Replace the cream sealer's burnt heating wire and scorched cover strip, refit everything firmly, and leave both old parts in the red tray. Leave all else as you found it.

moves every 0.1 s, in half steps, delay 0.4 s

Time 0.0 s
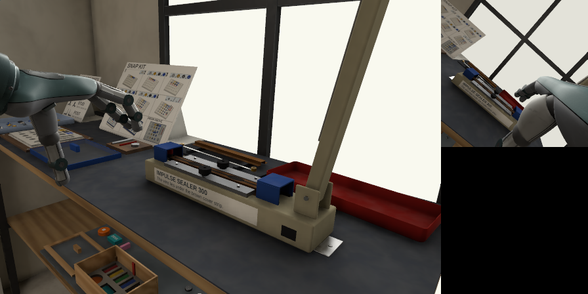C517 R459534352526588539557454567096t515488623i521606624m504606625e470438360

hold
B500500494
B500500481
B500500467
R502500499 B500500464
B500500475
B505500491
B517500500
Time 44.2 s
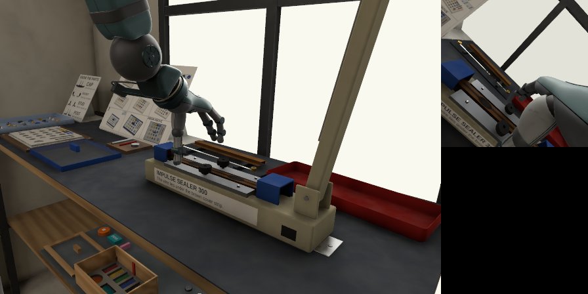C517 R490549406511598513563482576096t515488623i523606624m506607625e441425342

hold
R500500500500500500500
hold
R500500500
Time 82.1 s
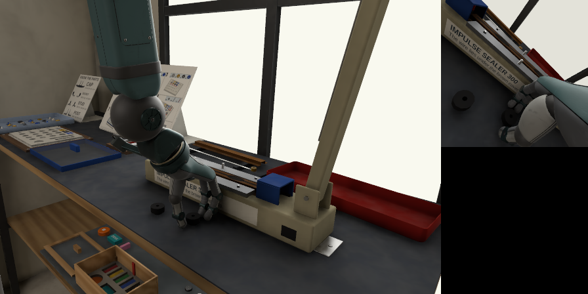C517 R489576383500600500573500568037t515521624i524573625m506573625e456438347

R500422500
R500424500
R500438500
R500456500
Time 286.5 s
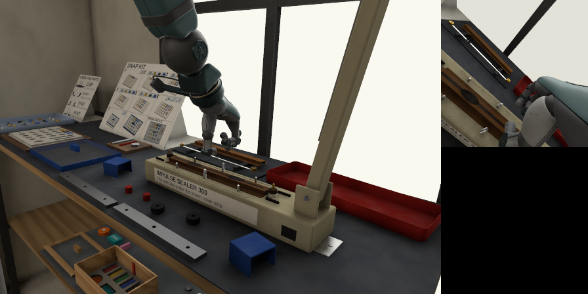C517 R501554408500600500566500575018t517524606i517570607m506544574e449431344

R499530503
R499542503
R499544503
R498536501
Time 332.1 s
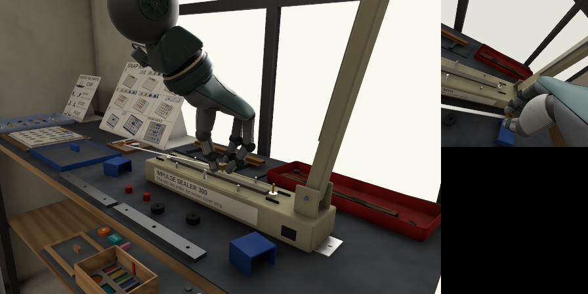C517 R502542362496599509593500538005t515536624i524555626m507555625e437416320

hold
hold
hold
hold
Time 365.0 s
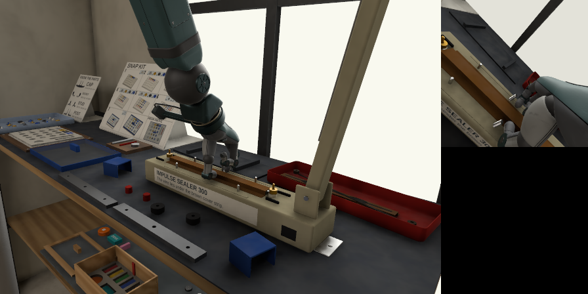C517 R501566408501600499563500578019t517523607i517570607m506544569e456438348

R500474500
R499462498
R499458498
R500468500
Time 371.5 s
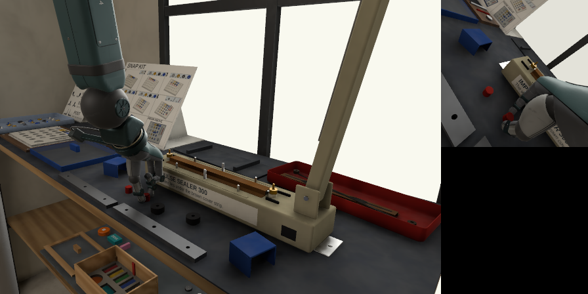C517 R462576406500600500543500590005t515531624i516560626m506543574e443439357

Rm500500497
Ri502487495m500500497
Rm500500497
Rm500500497
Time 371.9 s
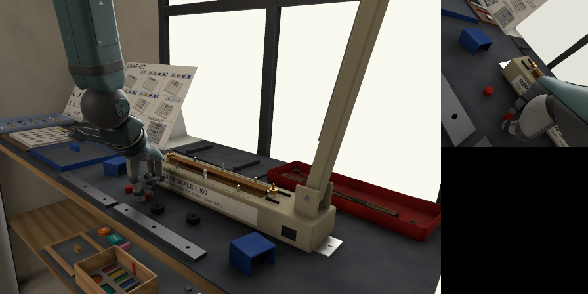C517 R462576406500600500543500590003t515532624i516557625m506543573e443439357

hold
Rm500500497
R500488500
R500470500
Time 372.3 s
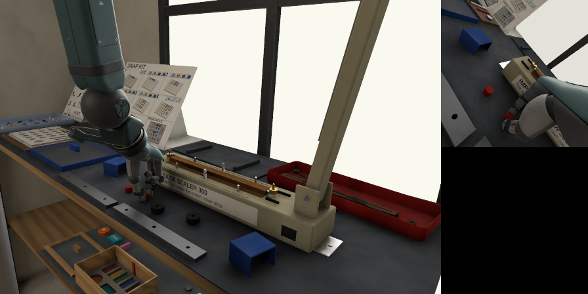C517 R462576406500600500543500590002t515533624i516557625m506543570e443439357

R499448498m500500497
R499430498
R501418502
R503416508t502513496m500501499
R509434532500498500500
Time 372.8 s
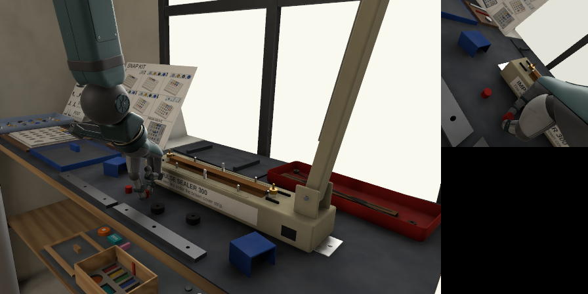C517 R462573406500600500543500590003t515533624i516557625m506544566e442437355

R517456563
R522478586500496500500
R525492594500496500500
R524500589
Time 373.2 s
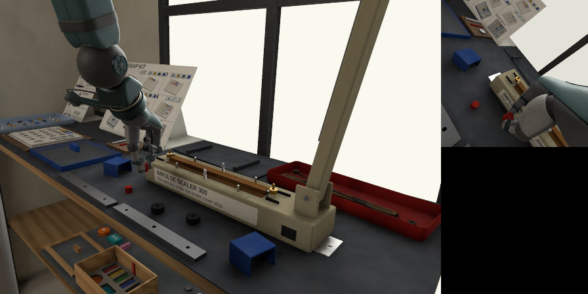C517 R462557407500600500543500590003t515533624i516557625m506544563e437426344

R522502583500498500500
R515512560
R507524529
R501520509
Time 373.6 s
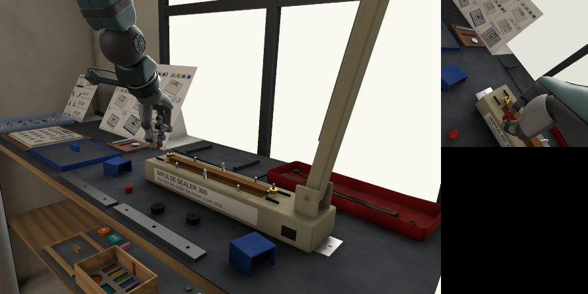C517 R466551423500600500541500591003t516533624i516557625m506545563e437428347

R501510502502500499500
R500502500
hold
hold
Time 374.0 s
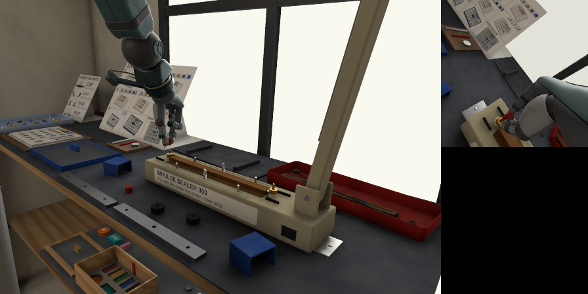C517 R470554435500600499540501592003t516533624i516557625m506545563e439435354

R500502500
R501506502
R501508502
R501508502
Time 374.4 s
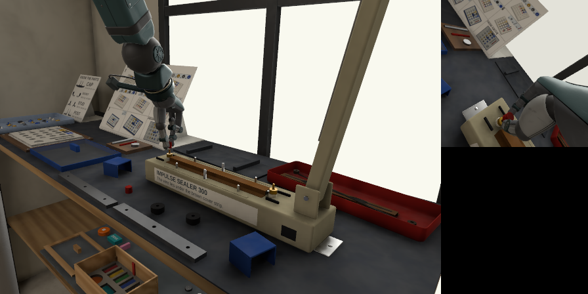C517 R470555435500600500539500592003t516533624i516557625m506545563e439435355

R500506500
hold
hold
R499506498
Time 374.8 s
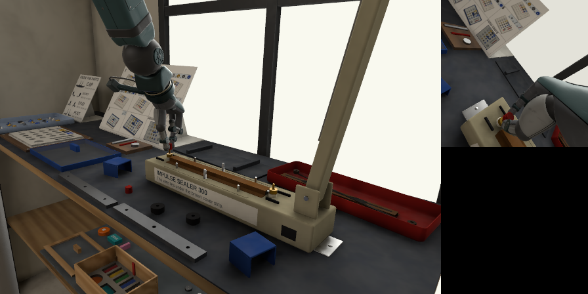C517 R470556436500600500539500592003t516533624i516557625m506545563e440436356

R499512498t503520493i503481492
R500514500t503524491i504477490
R500512500
R499510498
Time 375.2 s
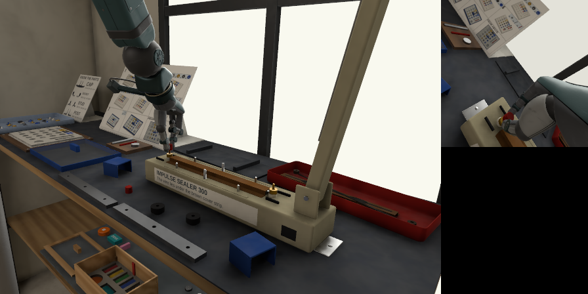C517 R470557436500600500539500592003t516533624i516557625m506545563e440437356

R497512499i504477489
Rt503523491i504476489
hold
R497504499
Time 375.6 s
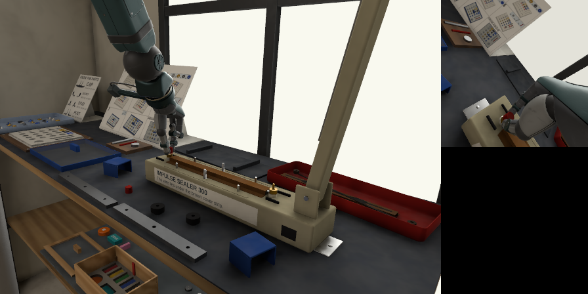C517 R470559436500600500540500592002t516534624i516557625m506545563e440438357

R497498499
R497492499
R497488499
R497488499
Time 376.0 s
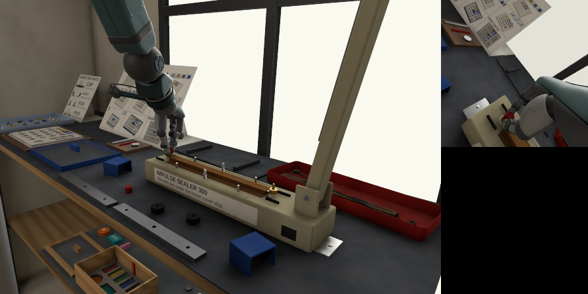C517 R470559436500600501540499592002t516534624i518557625m506545563e440438357

hold
Rt505523491
hold
Rt504518494i502481492
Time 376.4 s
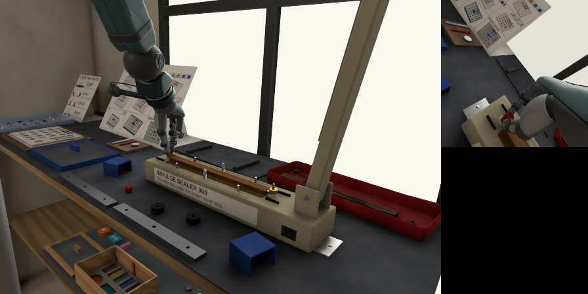C517 R470559436500600500540500592002t515534624i518558626m506545563e440438357

R498492501t501506498i500493498
R498496501t500499500i500501500
R497498499t500497500i500503500
Rt500495500i500505500
Rt500491500i499510499m500499505
Rt499494500i498508499m500498507
Rm500499509
Ri499501500
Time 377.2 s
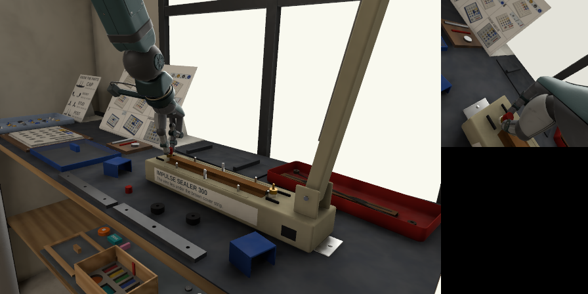C517 R470559436500600500539500592006t516532624i517560626m506545563e440438357

R500496500t500494500i499506500m500501504
R500484500t500482500i499518500
R497468502t500481500i499518500m500500502
R482454505502502503500t500486500i500513500
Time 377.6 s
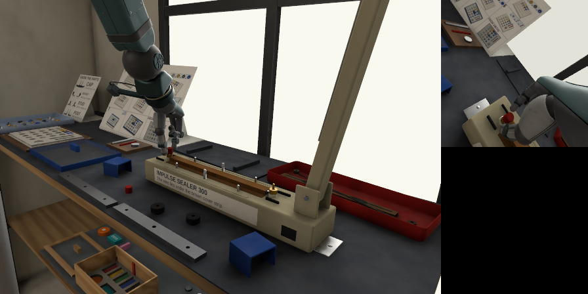C517 R470559436500600500539500592016t515525624i516569625m506543570e440437357

R462452508504504507500
R438470514505504511500
R420492520507506515500
R411502524508508516500
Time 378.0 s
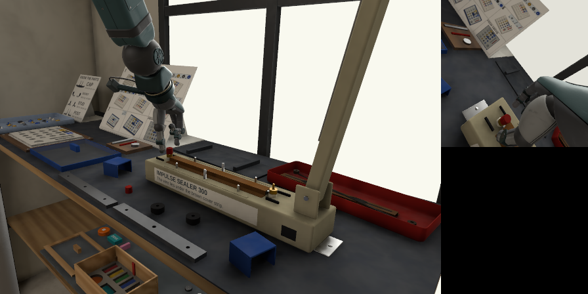C517 R470555436500600500539500592037t515511624i515583625m506544574e439436355

R408504523509506518500
R409512521508506516500
R418524520506506517500
R443546515505504511500
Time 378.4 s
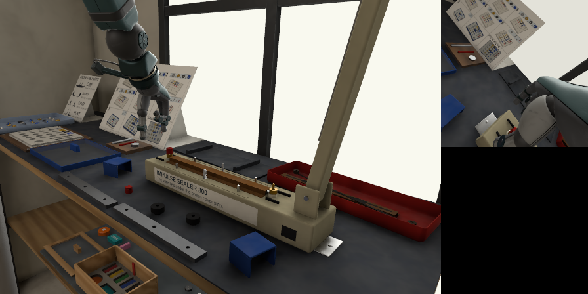C517 R458549439493600504543499591046t515505624i515588625m506543574e434432353

R469564508502502506500
R488558503
R494540502
R497520499
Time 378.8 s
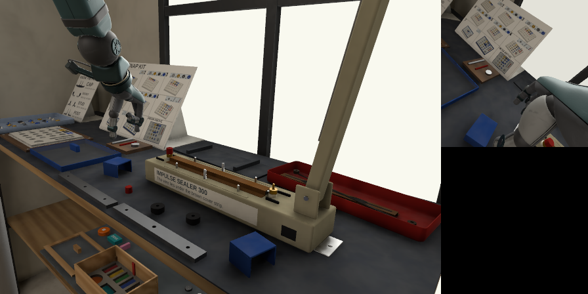C517 R439551443481598510547500588046t515505624i515588625m506543574e427433356

hold
hold
hold
R499516498
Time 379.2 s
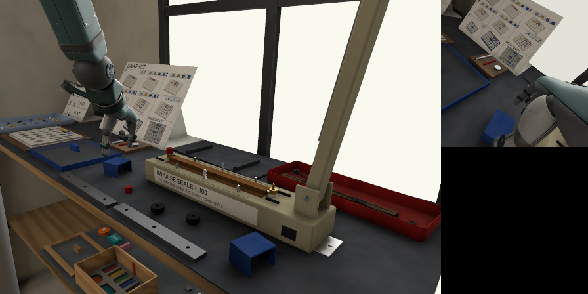C517 R435562445478597511548501588046t515505624i515588625m506543574e427440363

R500530496
R500536496
R499534498
R499530498
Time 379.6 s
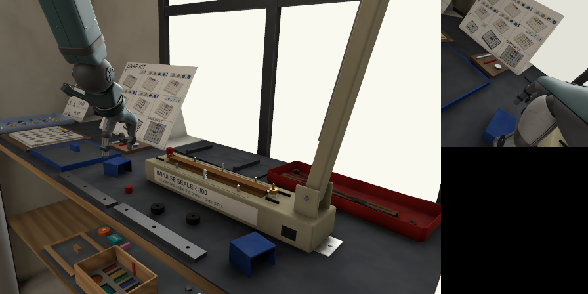C517 R435564445478597511548500588046t515505624i515588625m506543574e427440363

R500524500
R500512500
hold
hold
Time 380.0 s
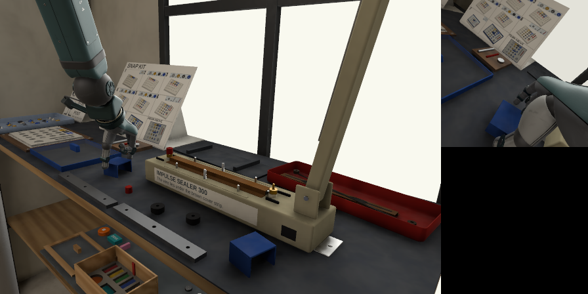C517 R435571444478597511548500588046t515505624i515588625m506543574e428445366

Rt500506500i500494500
hold
Rt500506500
Rt500505500i500495500
Rt500504500i500495500
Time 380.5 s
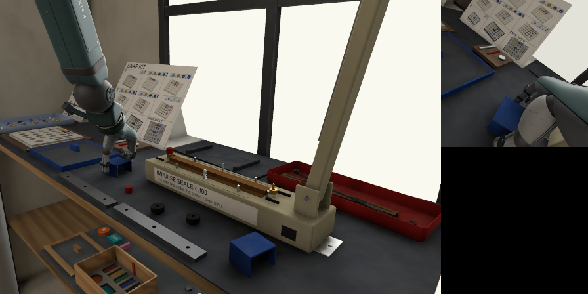C517 R435573444478597511548500588046t515505624i515588625m506543574e428447368

Rt500503500i500495500
Rt500503500i500495500
Rt501505500i501494500m500500499
Rt502518497i502482497m500500497
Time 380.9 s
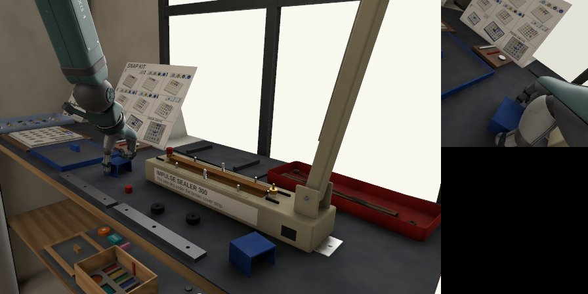C517 R435573444478597511548500588036t515511624i515582625m506543574e428447368

Rt502530494i503472493
Rt502533492i503469491m500500497
Rt502534491i504467490m500500497
Rm500500497
Rm500500497
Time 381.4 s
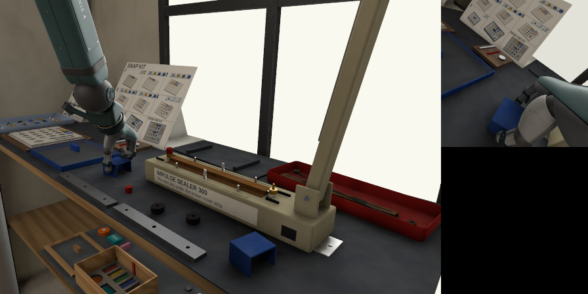C517 R435573444478597511548500588031t515514624i515577625m507543573e428447368

Rm500500497
R500492500
R500476500t503533491m500500497
R500454500
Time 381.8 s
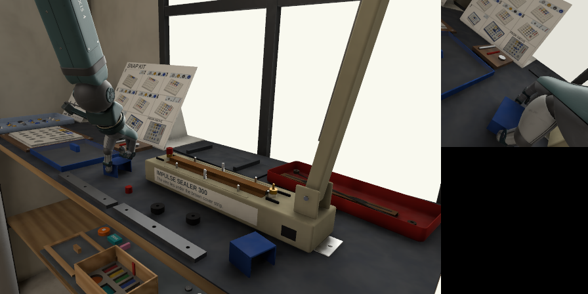C517 R435573444478597511548500588029t515516624i516577625m507543569e428447368

R500434500
R502422499m500501498
R505418497
R523426495500504500500
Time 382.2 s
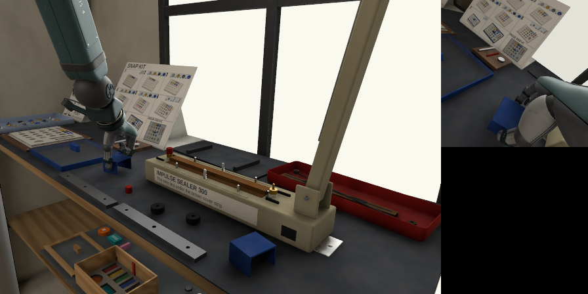C517 R435570444478597511548500588029t515516624i516577625m507543566e428445367

R550448489500510500500
R575472483499514498500
R589488479499516498500
R593496478499516498500
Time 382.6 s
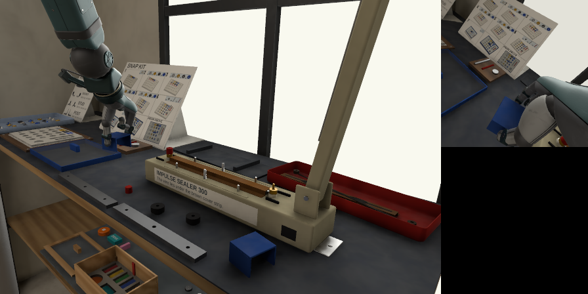C517 R436554444479597512548500588030t515516624i516577625m507544563e426435359

R596500479499518498500
R589510479499516498500
R572526482499512498500
R547536489499508498500
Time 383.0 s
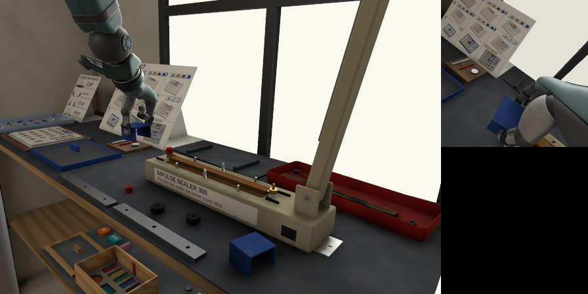C517 R452548440480597514557500582030t515516624i516577625m507544563e431431353

R523538495
R508528497
R503514498
Rt504533491m500501499
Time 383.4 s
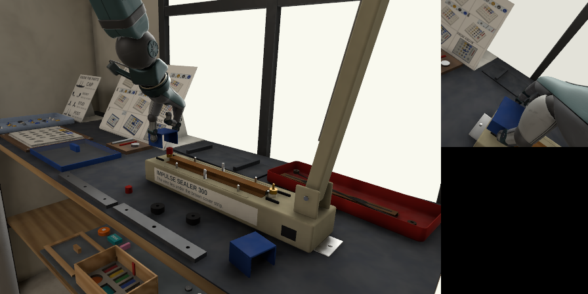C517 R468552436482597515565500576030t515516624i516577625m507544563e438433353

hold
hold
R500502500501502502500
R499504498504504502500
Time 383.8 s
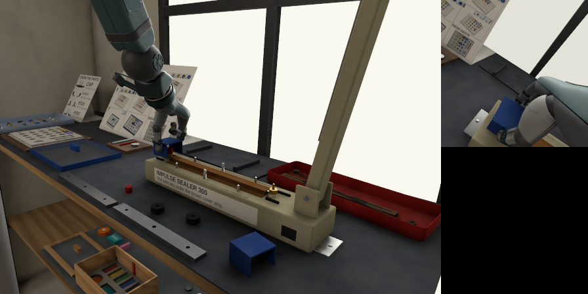C517 R469557436483597515566500576030t515516624i516577625m507544563e441436355

R499508498504506502500
R500508500502504503500
R500510500
R500508500
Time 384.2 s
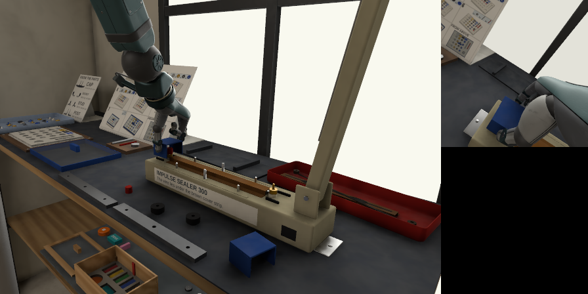C517 R469557436482597516566500575030t515516624i516577625m507545562e441436355

R500506500
hold
hold
hold
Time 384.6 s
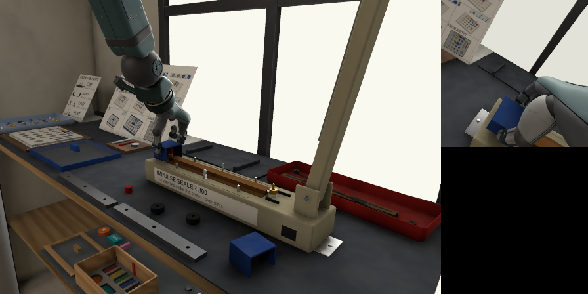C517 R469559436481597517568500573030t515516624i516577625m507545562e441437356

hold
R500506500
R500514500
R500522500
R500528500
R499528498
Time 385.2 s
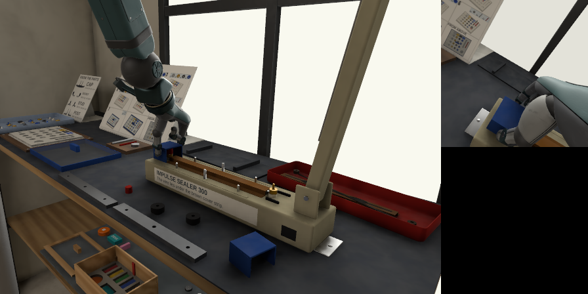C517 R469559436481597517568500573030t516516624i516577625m507545562e441438356

hold
R498514501
R498502501
R498496501
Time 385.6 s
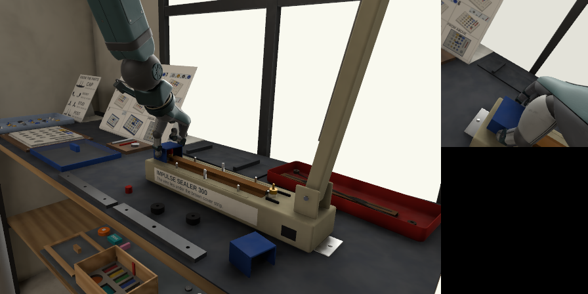C517 R470560436481597518568499573031t516515624i516576625m507545562e442439357

R498492501
R498492501
hold
hold
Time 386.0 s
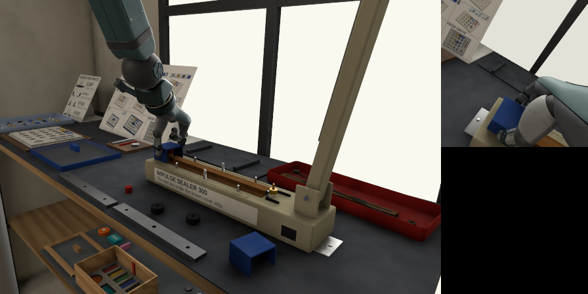C517 R470560436481597517568500573031t515515624i516577625m507545562e441438357

R498496501t501517497i501483497
R498500501t499500500i500499500
Rt500498500i500502500
Rt501496500i501504500
Rt501490500i501510500m500499503
Rt501489500i500512500m500499506
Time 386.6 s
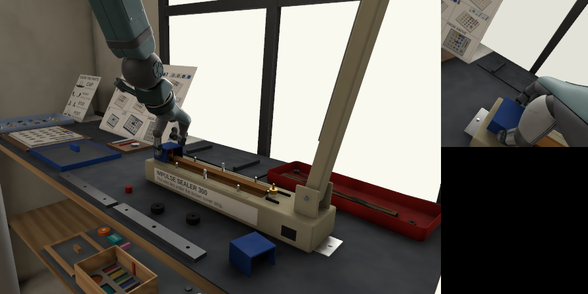C517 R470560436481597517568500573031t515515624i515577625m507545562e441438356

Rt500493500i499507500
Rt500499500i500501500m500500506
R500496500m500500506
R499480498i500499500m500499505
